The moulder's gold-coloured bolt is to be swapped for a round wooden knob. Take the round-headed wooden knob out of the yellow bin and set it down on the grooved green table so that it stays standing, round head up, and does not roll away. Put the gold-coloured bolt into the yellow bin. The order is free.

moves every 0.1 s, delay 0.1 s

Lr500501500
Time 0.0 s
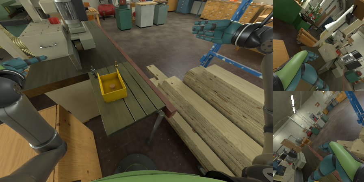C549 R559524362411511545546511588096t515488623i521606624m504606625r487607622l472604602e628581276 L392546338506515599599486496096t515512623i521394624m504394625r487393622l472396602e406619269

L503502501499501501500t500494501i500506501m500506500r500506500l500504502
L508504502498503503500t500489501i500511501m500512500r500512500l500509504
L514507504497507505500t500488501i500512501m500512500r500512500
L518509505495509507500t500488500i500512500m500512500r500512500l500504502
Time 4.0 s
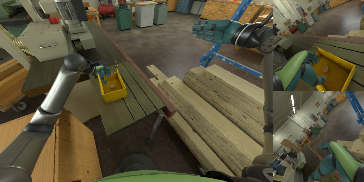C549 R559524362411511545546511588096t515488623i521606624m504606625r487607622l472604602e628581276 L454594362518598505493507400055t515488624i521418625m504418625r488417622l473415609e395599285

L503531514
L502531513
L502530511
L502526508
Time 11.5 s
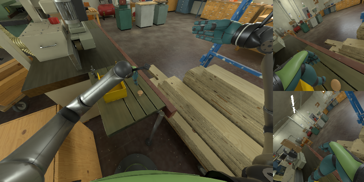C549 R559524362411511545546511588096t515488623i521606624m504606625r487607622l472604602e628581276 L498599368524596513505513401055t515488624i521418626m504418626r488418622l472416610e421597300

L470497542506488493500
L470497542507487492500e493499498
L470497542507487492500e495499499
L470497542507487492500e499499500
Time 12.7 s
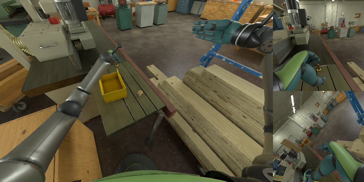C549 R559524362411511545546511588096t515488623i521606624m504606625r487607622l472604602e628581276 L461594423536576554559526424055t515488624i521418626m504418626r488418622l472416610e423592304

L484513522503495497500
L490513514
L494511509501498500500
L497506504
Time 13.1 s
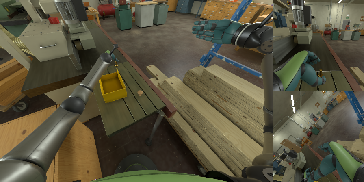C549 R559524362411511545546511588096t515488623i521606624m504606625r487607622l472604602e628581276 L453599433535572559566526429055t515488624i521418626m504418626r488418622l472416610e427589307

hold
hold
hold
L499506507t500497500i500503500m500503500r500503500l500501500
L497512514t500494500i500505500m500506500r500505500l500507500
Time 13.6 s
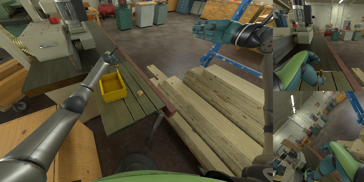C549 R559524362411511545546511588096t515488623i521606624m504606625r487607622l472604602e628581276 L453601434534572560567526430055t515488624i521418626m504418626r488418622l472416610e428589307

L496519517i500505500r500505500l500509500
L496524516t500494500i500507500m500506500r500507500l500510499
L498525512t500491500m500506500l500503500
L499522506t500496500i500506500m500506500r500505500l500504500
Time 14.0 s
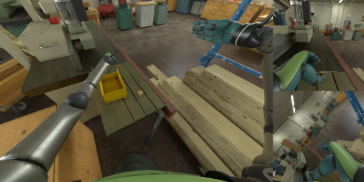C549 R559524362411511545546511588096t515488623i521606624m504606625r487607622l472604602e628581276 L451607440534572560567526430045t515483625i521423626m504424626r488423622l472424610e434583311

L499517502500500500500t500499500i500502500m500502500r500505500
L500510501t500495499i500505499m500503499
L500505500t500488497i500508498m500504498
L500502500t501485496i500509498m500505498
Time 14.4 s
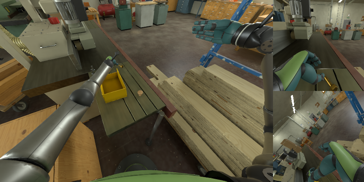C549 R559524362411511545546511588096t515488623i521606624m504606625r487607622l472604602e628581276 L451616443535572560566526430032t515477624i521430625m504430626r488431622l472429609e439580312

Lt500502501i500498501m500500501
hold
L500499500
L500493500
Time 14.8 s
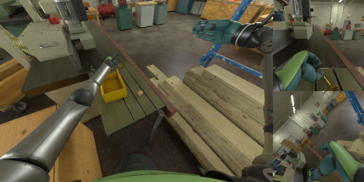C549 R559524362411511545546511588096t515488623i521606624m504606625r487607622l472604602e628581276 L451616443535572560567526430024t516472624i521433625m504432625r488431622l472429609e439580312

L500486500t500503500i500498500m500498500r500498500l500498500
L500478497t500508500i500492500m500492500r500492500l500492500
L501473493t500513500i500487500m500487500r500488500l501490500e480508495
L502475488t500511500r500489500l501491500
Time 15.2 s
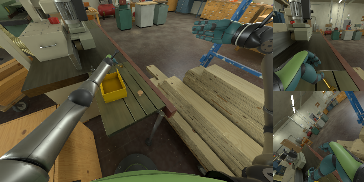C549 R559524362411511545546511588096t515488623i521606624m504606625r487607622l472604602e628581276 L451610442535572560567526430033t515477624i521429626m504429626r488428622l472426610e436581311

L504482485l500494500
L504488486
L503492489
L501496494
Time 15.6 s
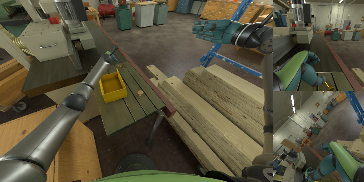C549 R559524362411511545546511588096t515488623i521606624m504606625r487607622l472604602e628582276 L452602436534572560567526430054t515488624i521418625m504419626r488418622l473416610e429587308

hold
hold
hold
L506502501499500502500t500496500i500503500m500503500r500503500l500501500
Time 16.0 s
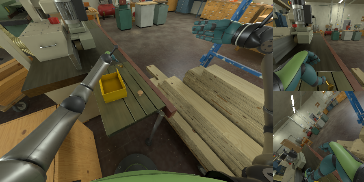C549 R559524362411511545546511588096t515488623i521606624m504606625r487607622l472604602e628581276 L452601435535572560567526430054t515488624i521418625m504418626r488417622l473416610e427588307

L512504501497500505500i500501500m500501500r500505500l500504500
L516507501495500508500t500491499i500504499m500503499
L517509501494500510500t500499500i500501500m500501500
L517511502494501511500t500495500i500504500m500503500
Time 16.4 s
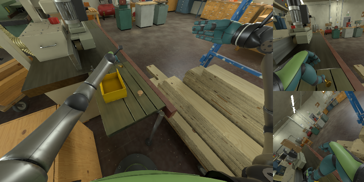C549 R559524362411511545546511588096t515488623i521606624m504606625r487607622l472604602e628581276 L457604435528578556564528429045t515481624i521422625m504421625r488422622l473420610e431586309

L516512502494501511500t500502500i500501500m500502500
L513513501494500510500t500502500
L511514500495500509500t500499500i500502500m500503500r500503500l500501500e518486506
L508515501496500507500t500496500i500504500m500505500r500505500l500507500e513487505
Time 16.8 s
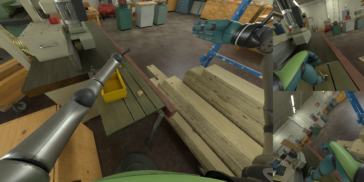C549 R559524362411511545546511588096t515488623i521606624m504606625r487607622l472604602e628581276 L463609435515586548559531425044t515482624i521423625m504423625r488422622l473420610e441581312

L505515501497500504500i500504500m500505500r500505500l500509500e510490503
L503513500t500496500i500504500m500505500r500505500l500503500e507495502
L501510500t500497500i500504500m500504500r500504500l500503500e503498500
Lt500497500i500504500r500503500
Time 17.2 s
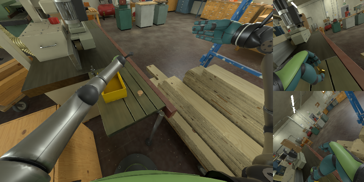C549 R559524362411511545546511588096t515488623i521606624m504606625r487607622l472604602e628581276 L465616436511588545557532424034t515478624i521428625m504430625r488429622l472427610e445576313

Li500501500
L500500500t500493498i500503499m500503499
Lt500499500i501500500m500501500
L500499500t500498500i500501500
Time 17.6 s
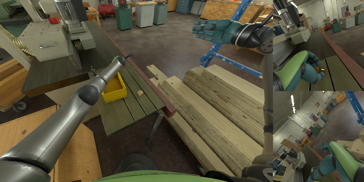C549 R559524362411511545546511588096t515488623i521606624m504606625r487607622l472604602e628581276 L465616436511588545557532424025t515472623i521432625m505433625r488431622l472429610e446576314

L500493500t500501500
L500486500t500503500i500498500m500497500r500497500l500497500e491495502
L501477497t500511501i500491501m500490500r500491500l500491500e485494502
L502473493t500515501i500487501m500486500r500488500l500487500
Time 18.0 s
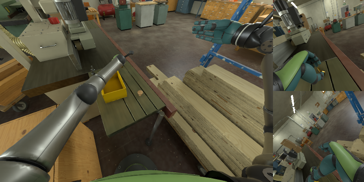C549 R559524362411511545546511588096t515488623i521606624m504606625r487607622l472604602e628581276 L465612435511588546557532424029t515475624i521430625m504431625r488429622l472427610e444575314

L505475489r500490500
L506481486
L505488487
L503493490
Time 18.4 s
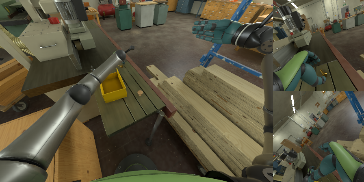C549 R559524362411511545546511588096t515488623i521606624m504606625r487607622l472604602e628581276 L467603431511588546557532424054t515488625i521419626m504418625r488418622l472416610e437576314

L502497494
hold
hold
hold
L496505506t500496500i500503500m500503500r500503500l500501500
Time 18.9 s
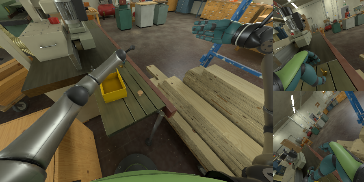C549 R559524362411511545546511588096t515488623i521606624m504606625r487607622l472604602e628582276 L468601428511588545557532424055t515488625i521419626m504418625r488417622l472416610e434577313

L492511512i500501500m500501500r500505500l500504500
L491519514t500491499i500504499m500502499
L492524513t500496500i500505500m500504500r500503500
L494525509t500496500i500510500m500510500r500505500l500506499
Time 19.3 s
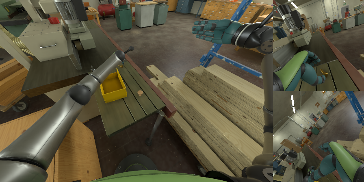C549 R559524362411511545546511588096t515488623i521606624m504606625r487607622l472604602e628581276 L465606432511589545557532424048t515484624i521421626m504420625r488422622l472419610e437576313

L497521505t500497500i500505500m500511500r500505500l500509499
L499516502t500497500i500505500m500505500r500506500l500504500
L500511501t499497500i500503500m500503500r500505500l500504500
L500506500t499497500l500502500
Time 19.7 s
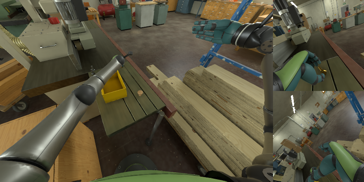C549 R559524362411511545546511588096t515488623i521606624m504606625r487607622l472604602e628581276 L464615435511588545557532424034t516479624i521429626m505430625r488427622l472427609e443576314

Lt500499500i500502500m499500500
Lt501494499i500503499m500502500
Lt500498500i500499500m500501500
L500499500t500500501i500499500m500499500
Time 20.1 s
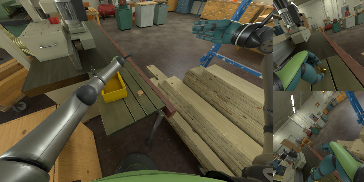C549 R559524362411511545546511588096t515488623i521606624m504606625r487607622l472604602e628581276 L463616435511588545557532424029t515476624i521433625m504431625r488431622l472429609e443577313

L500493500t500502500m500499500
L500485500t500502500i500498500m500498500r500498500l500498500
L501477497t500508500i500491500m500492500r500492500l500492500
L502473494t500513500i500487500m500487500r500488500l500488500e483496501
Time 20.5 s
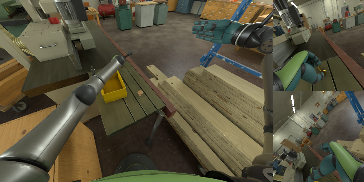C549 R559524362411511545546511588096t515488623i521606624m504606625r487607622l472604602e628581276 L464613435511588545557532424030t515476624i521432625m504431625r488430622l472428609e442576314

L503476489r500490500
L505481485t500506500
L505488486500500500500i500498500l500498500
L504492490
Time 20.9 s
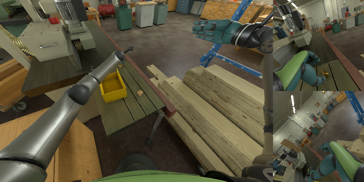C549 R559524362411511545546511588096t515488623i521606624m504606625r487607622l472604602e628582276 L465603431511588546557532424054t515488624i521419625m504418625r488418622l472417609e434576313

L502497495
hold
hold
L500500500
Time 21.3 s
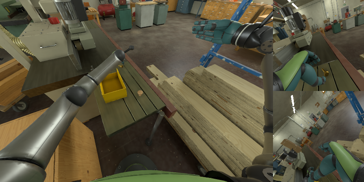C549 R559524362411511545546511588096t515488623i521606624m504606625r487607622l472604602e628582276 L466601428511588546557532424056t515489624i521418625m504418625r488418622l472415609e432577312

L500500501t500497500i500503500m500503500r500503500l500503500
L498505507i500501500m500501500r500504500l500505500
L497511513t500492500i500504500m500502500
L496519516t500499500i500501500m499500500
L495524515t500495500i500504500m500502500r500505500l501504500
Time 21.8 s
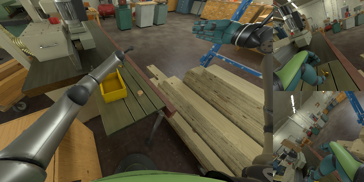C549 R559524362411511545546511588096t515488623i521606624m504606625r487607622l472604602e628581276 L466603431511588545557532424050t515485625i521420625m504420625r488421622l472420609e435576313

L496525511t500499500i500502500m500502500r500503500l501503500
L498522507t500496500i500505500m500507500r500506500l500505500
L500516503t500496500i500505500m500510500r500506500l500505500e509496501
L500511501t500495500i500505500m500505500l500505500e503497501
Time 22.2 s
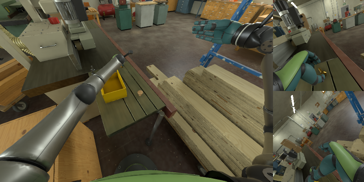C549 R559524362411511545546511588096t515488623i521606624m504606625r487607622l472604602e628581276 L464613436511588546557532424043t515481625i521424625m504423625r488426622l473424609e444575314

L499505500t500495500i500505500m500505500
Li500502500m500501500
Lt500491498i500505499m500504499
Lt500498500i500502500m500501500
